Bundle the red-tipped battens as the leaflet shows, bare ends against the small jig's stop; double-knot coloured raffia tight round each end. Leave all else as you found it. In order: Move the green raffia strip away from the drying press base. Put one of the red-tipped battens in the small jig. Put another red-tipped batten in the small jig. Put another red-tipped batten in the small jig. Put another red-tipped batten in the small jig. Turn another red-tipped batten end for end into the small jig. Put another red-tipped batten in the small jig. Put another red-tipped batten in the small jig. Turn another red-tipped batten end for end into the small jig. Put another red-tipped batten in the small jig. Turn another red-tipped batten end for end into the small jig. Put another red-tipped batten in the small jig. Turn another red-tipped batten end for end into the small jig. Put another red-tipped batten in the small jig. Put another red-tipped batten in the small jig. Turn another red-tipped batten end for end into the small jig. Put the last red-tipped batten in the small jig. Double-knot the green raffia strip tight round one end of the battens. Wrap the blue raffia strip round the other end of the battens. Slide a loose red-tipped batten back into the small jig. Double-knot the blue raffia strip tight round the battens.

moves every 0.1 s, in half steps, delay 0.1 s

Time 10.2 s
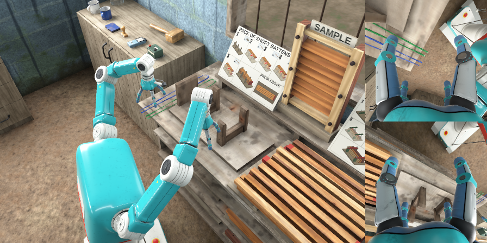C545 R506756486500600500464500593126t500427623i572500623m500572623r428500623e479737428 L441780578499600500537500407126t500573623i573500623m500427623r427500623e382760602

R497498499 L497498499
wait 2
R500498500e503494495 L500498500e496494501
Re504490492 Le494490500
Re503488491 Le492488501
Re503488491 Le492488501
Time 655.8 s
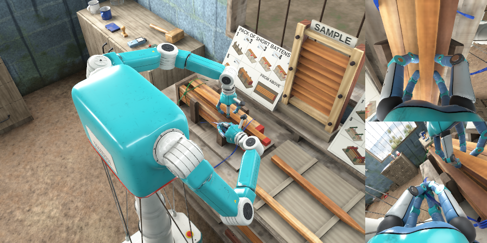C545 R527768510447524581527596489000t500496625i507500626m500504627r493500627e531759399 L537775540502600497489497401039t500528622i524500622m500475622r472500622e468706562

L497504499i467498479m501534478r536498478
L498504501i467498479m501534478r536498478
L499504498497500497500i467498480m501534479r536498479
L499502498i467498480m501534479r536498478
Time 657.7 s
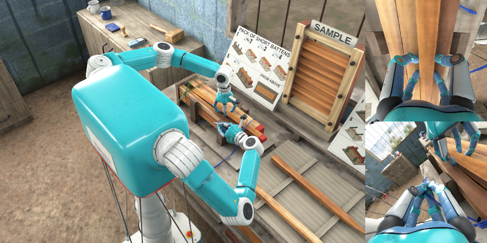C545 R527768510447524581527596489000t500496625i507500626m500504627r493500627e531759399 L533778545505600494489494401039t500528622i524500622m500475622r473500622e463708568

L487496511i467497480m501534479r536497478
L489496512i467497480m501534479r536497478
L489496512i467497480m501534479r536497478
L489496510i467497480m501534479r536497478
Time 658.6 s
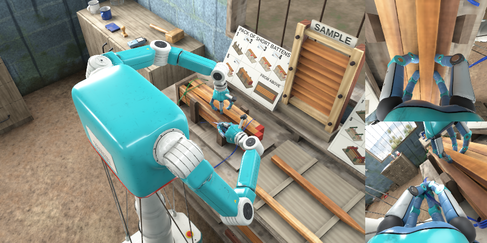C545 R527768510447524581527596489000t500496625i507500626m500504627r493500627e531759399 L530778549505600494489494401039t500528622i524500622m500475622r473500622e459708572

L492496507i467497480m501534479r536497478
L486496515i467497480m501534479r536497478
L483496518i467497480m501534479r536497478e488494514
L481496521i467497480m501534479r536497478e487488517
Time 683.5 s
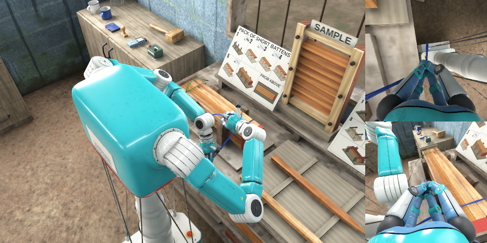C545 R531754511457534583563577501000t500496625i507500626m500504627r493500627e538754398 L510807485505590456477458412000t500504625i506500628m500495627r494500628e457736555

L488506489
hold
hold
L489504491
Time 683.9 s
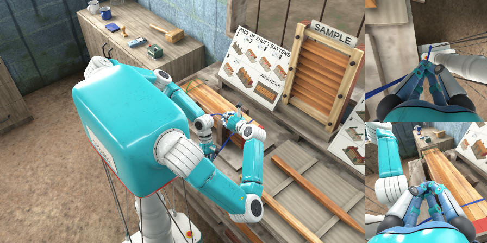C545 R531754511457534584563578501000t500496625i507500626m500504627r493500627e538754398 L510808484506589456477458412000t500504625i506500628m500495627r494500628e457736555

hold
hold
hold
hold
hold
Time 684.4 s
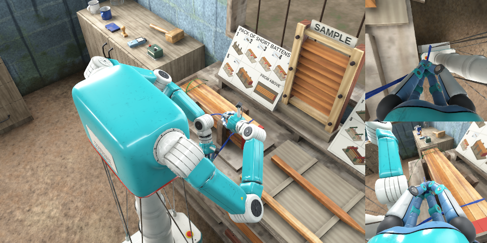C545 R531754511457534584563578501000t500496625i507500626m500504627r493500627e538754398 L510808484506589456477458412000t500504625i506500628m500495627r494500628e457736555

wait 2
Lt500485491i474500485m500525486r525500486
Lt500487493i477500488m500521489r521500489
Lt500489494i480500490m500519491r518500491
Lt500490495i482500492m500517492r516500493
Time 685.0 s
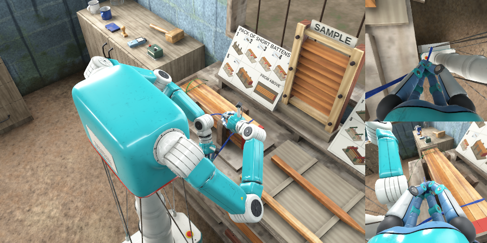C545 R531754511457534584563578501000t500496625i507500626m500504627r493500627e538754398 L510808484506589456477458412000t500504625i506500628m500495627r494500628e457736555

Lt500491495i484500492m500515493r515500493
Lt500492496i485500493m500514494r514500494
Lm500513494r513500494
Lt500493496i486500494
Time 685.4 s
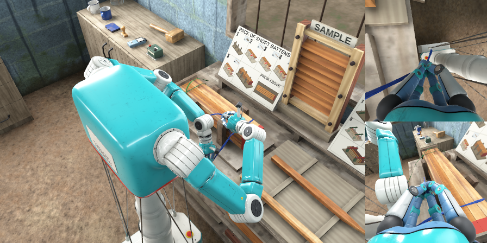C545 R531754511457534584563578501000t500496625i507500626m500504627r493500627e538754398 L510808484506589456477458412000t500504625i507500628m500495628r493500628e457736555

Lm500512494r512500495
Li487500494
Lt500493497m500512495
hold
Lr511500495
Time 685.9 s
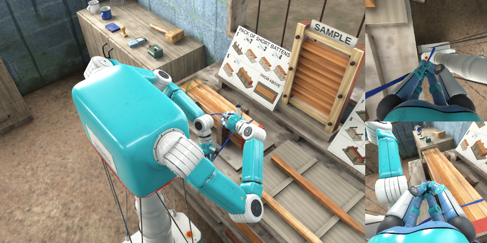C545 R531754511457534584563578501000t500496625i507500626m500504627r493500627e538754398 L509808484506589456477458412000t500504625i507500628m500494628r494500628e457737555

hold
hold
L489504491m500512495
L488506489
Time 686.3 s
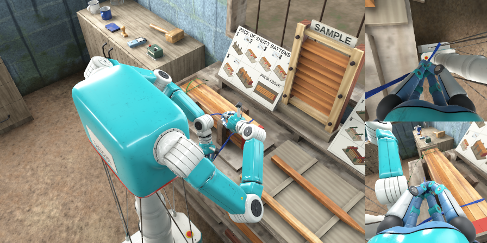C545 R531754511457534584563578501000t500496625i507500626m500504627r493500627e538754398 L509808484506589456477458412000t500504625i507500628m500494628r494500628e457737555

L486506488
L483506487i487500495
L481508485
L480510483
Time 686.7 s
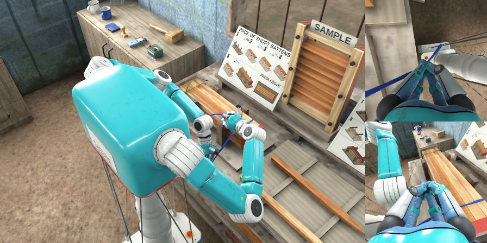C545 R531754511457534584563578501000t500496625i507500626m500504627r493500627e538754398 L509808484506589456477458412000t500504625i507500628m500494628r494500628e456737555

Rm500472483
R497492497501500497500
L486504488499502503500
hold
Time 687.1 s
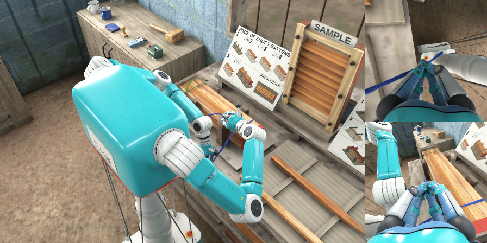C545 R531754511457534584563577501000t500496625i507500626m500505627r493500627e538754398 L508809483506589456477458412000t500503625i508500628m500493628r493500628e456737555

hold
L487506487
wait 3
L493500492498502501500t500493496i484500493m500515493r514500494
L499496496496502499500t500489494i477500489m500522489r521500490
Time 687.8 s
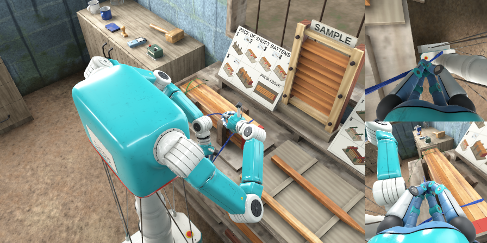C545 R531754511457534584563577501000t500496625i507500626m500505627r493500627e538754398 L508809483506589456477458412000t500503625i508500628m500493628r493500628e456737555

L504494501495500497500t500484490i469500483m500530483r528500484
L508492504495500497500t500483489i468500481m500531481r530500482
L512490505494500496500
L513488506494500496500
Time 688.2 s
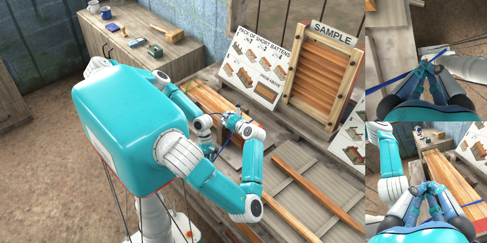C545 R531753511457534584564577501000t500496625i507500626m500504627r493500627e538754398 L510808484508587452476455414000t500503624i506500628m500495627r494500628e455738556

L508492506
hold
hold
hold
R494506500503494489500 L499496498501496496500
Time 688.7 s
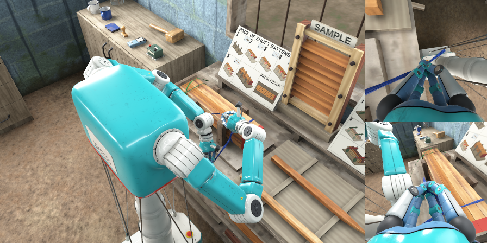C545 R531753511457534584564577501000t500496625i507500626m500504627r493500627e538753398 L511807485509586450475454415000t500503624i506500628m500495627r494500628e455738556

R491512499507488475500 L501496496501492491500
R489512499509486470500 L502498493501492489500
R489512499509484470500 L502498493500492487500
R489512499507484470500 L502498493500490487500
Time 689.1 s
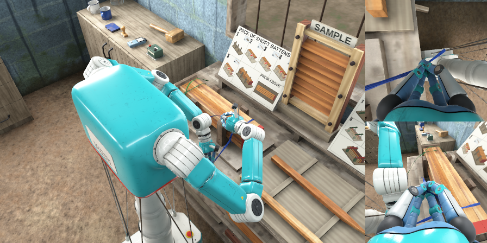C545 R530756511457537582572569507000t500496625i507500626m500504627r493500627e539753399 L512806484515586451476455414000t500503624i506500628m500495627r494500628e454738557

R489512499507486470500 L503498495501490489500
R489512499510484472500 L503496495501492489500
R489512499510484472500 L500496494501492489500
R489512499508484472500 L502496493498490488500e488512502
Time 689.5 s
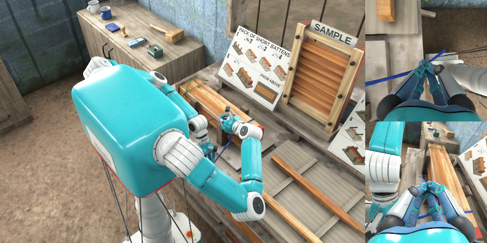C545 R527759511456542579585548522000t500496625i507500626m500504627r493500627e540752399 L513806483526584453478458412000t500503624i507500628m500495627r494500628e451741558

R487512500508484472500 L503498495498490488500
R489512499510484472500 L500498494501492489500
R489512499510482472500 L502498493501490489500
R489512499508482472500 L502498493501490489500
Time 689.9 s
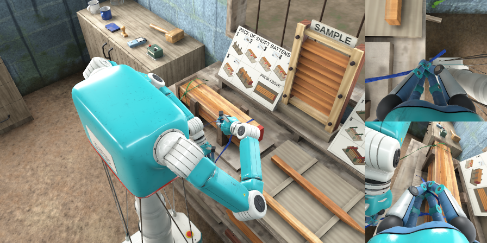C545 R526762511456546577589530533000t500496625i507500626m500504627r493500627e541752400 L514806482536582454481458411000t500503624i507500628m500495627r494500628e448744558

R489512499508482472500 L502498493501492489500
R491512499506482473500 L502498493501492489500
R492512496502484472500 L502496493500490487500
R495512491491486473500 L502496493500490487500
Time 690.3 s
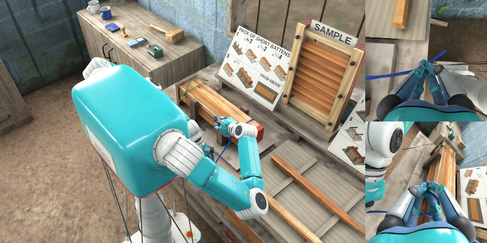C545 R523766511456552573587506549000t500496625i507500626m500504627r493500627e543750401 L515806480546578458484460410000t500503624i507500628m500495627r494500628e443749556

R498510488484488476500 L503498495501492489500
R500510487478490478500 L501498497500494494500
R502508487476492476500
R503508484476492476500
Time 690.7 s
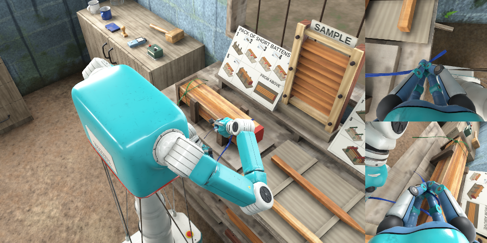C545 R523769509460565564583496556000t500496625i507500626m500504627r493500627e547746405 L516806480554574461486462409000t500503624i507500628m500495627r494500628e439753553

R501508485476492476500
R501508485476490478500
R501508485476490478500
R505510482474492479500
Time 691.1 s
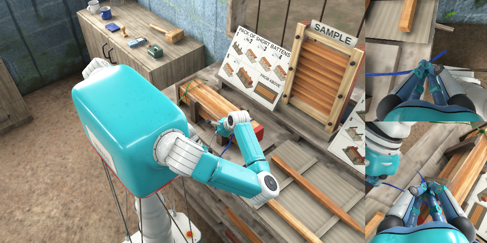C545 R524772505470583546577493563000t500496625i507500626m500504627r493500627e552740411 L516806480555574461487461409000t500503624i507500628m500495627r494500628e439753553

R505510477474494479500
R508510472472496479500
R508508472475496481500
R505504482484498488500
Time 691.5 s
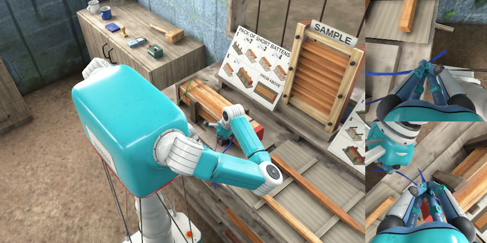C545 R526775500482595527573495568000t500496625i507500626m500504627r493500627e555735417 L516806480555574461487461409000t500503624i507500628m500495627r494500628e439753553

hold
hold
hold
hold
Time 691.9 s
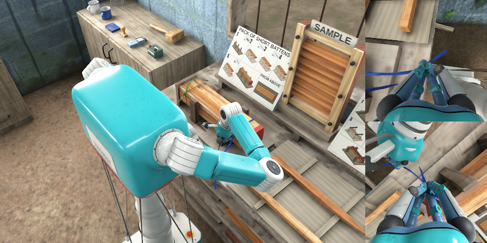C545 R526776497486597520572496569000t500496625i507500626m500504627r493500627e556734419 L516806480555574461487461409000t500503624i507500628m500495627r494500628e439753553

hold
hold
hold
hold
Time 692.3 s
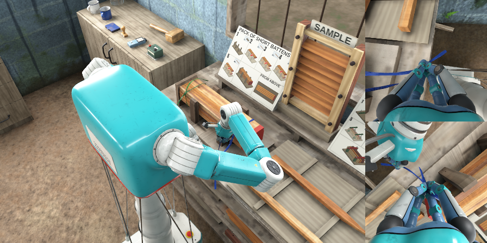C545 R526776497486597520572496569000t500496625i507500626m500504627r493500627e556734419 L516806480555574461487461409000t500503624i507500628m500495627r494500628e439753553

hold
hold
R499494498495500497500 L485490511505510490500
R502492499492500494500 L472482524510520480500e478484543
R500492500494500494500 L467480529513524475500
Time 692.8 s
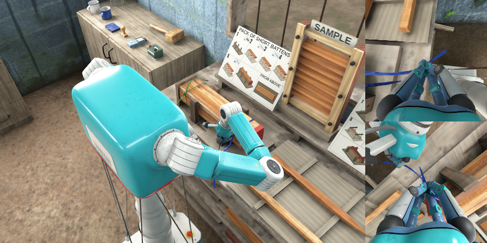C545 R527775497488598518572497569000t500496625i507500626m500504627r493500627e556733420 L514805481556572460481465408000t500503624i507500628m500495627r494500628e437753555

L471480528514526477500
L478486522514526479500
L485488519515524481500
R500498500 L489490518517526482500
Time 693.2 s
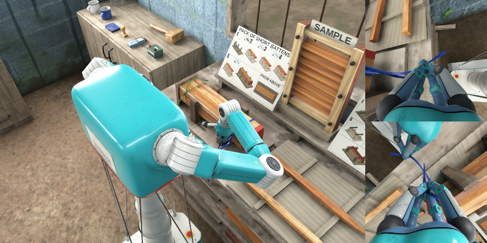C545 R527775497490598516572497569000t500496625i507500626m500504627r493500627e556732422 L509801487560566456459479411000t500503624i507500628m500495627r494500628e433749565

L491492518517526482500
L492492515517526482500
L492492515519524481500
L491492518519524479500e505474522
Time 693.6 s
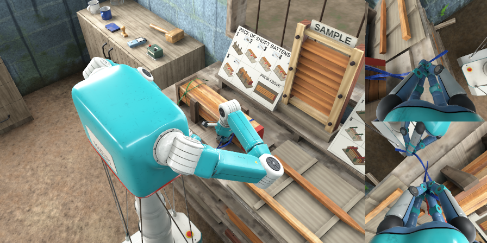C545 R527775497490598516572497569000t500496625i507500626m500504627r493500627e556732422 L507800490561564453442495419000t500503624i507500628m500495627r494500628e433743570

L490494516517524480500
L493492517517524482500
L492492515519524481500
L490492516519524479500
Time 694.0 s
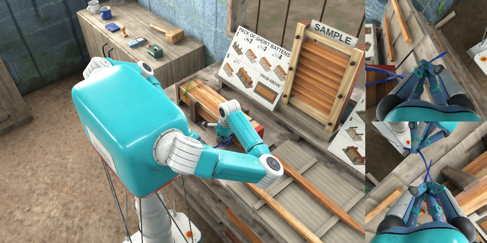C545 R527775497490598516572497569000t500496625i507500626m500504627r493500627e556732422 L505799495561561450428517433000t500503624i507500628m500495627r493500628e434738575

L490492516517524480500
L492492513514524479500
L495490510509524476500
L496490508507524475500
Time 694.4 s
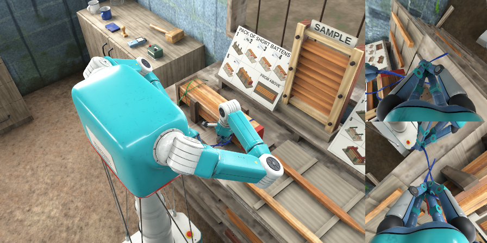C545 R527775497490598516572497569000t500496625i507500626m500504627r493500627e556732422 L504798498561558446422535448000t500503624i507500628m500495627r493500628e433734578

L496488508506524473500
L496488508506524473500
L496490508504522473500
L498490507504522473500
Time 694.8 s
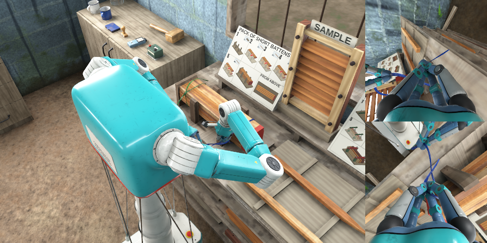C545 R527775497490598516572497569000t500496625i507500626m500504627r493500627e556732422 L503795499561547436423554466000t500503624i507500628m500495627r494500628e428735580

L496490506504522473500
L496488506503522472500
L496488508503520470500
L496488508503520470500
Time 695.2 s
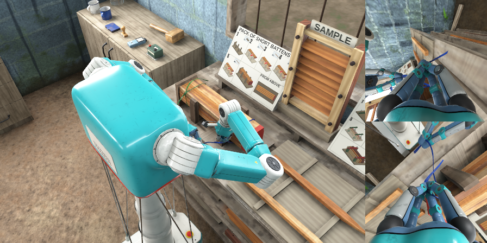C545 R527775497490598516572497569000t500496625i507500626m500504627r493500627e556732422 L503793501559536427432570480000t500503624i507500628m500495627r493500628e423738580

L496488508503520470500
L497488505503520470500
L497488505501518470500e481528481
L496488508500516468500
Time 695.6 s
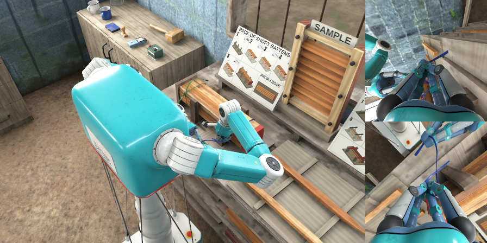C545 R527775497490598516572497569000t500496625i507500626m500504627r493500627e556732422 L502790502554524419448585490000t500503624i507500628m500495627r493500628e418742577

L496490508500516468500
L498488507498516469500
L497488505499516471500
L497492503500510481500
